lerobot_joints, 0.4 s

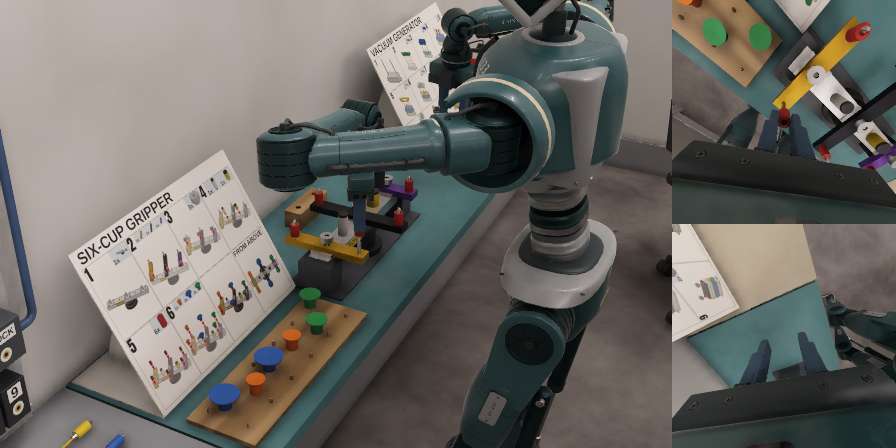R joints 61 86 -68 127 -95 86 -39, 326 -359 172, 0 -1 -100, -98 17 0, 39. L joints 91 43 -104 131 -98 80 -62, 315 135 151, -1 1 -100, 49 -87 -1, 16. Torso joints 491. Base. Camera -351 1486 1027, 40 -76 -50, -88 -47 0
{"right_j1.pos": 61.5, "right_j2.pos": 86.5, "right_j3.pos": -68.3, "right_j4.pos": 127.2, "right_j5.pos": -95.5, "right_j6.pos": 86.1, "right_j7.pos": -39.4, "right_grip.pos": 35, "left_j1.pos": 91.2, "left_j2.pos": 43.3, "left_j3.pos": -104.0, "left_j4.pos": 131.2, "left_j5.pos": -97.6, "left_j6.pos": 79.9, "left_j7.pos": -62.1, "left_grip.pos": 15, "t1.pos": 490.9, "forward.pos": 0.0, "left.pos": 0.0, "turn_left.pos": 0.0}

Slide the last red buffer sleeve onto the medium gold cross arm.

{"right_j1.pos": 61.8, "right_j2.pos": 86.5, "right_j3.pos": -68.0, "right_j4.pos": 127.2, "right_j5.pos": -95.0, "right_j6.pos": 86.6, "right_j7.pos": -39.5, "right_grip.pos": 35, "left_j1.pos": 90.5, "left_j2.pos": 43.1, "left_j3.pos": -107.1, "left_j4.pos": 130.7, "left_j5.pos": -100.6, "left_j6.pos": 77.1, "left_j7.pos": -61.9, "left_grip.pos": 0, "t1.pos": 487.5, "forward.pos": 0.0, "left.pos": 0.0, "turn_left.pos": 0.0}
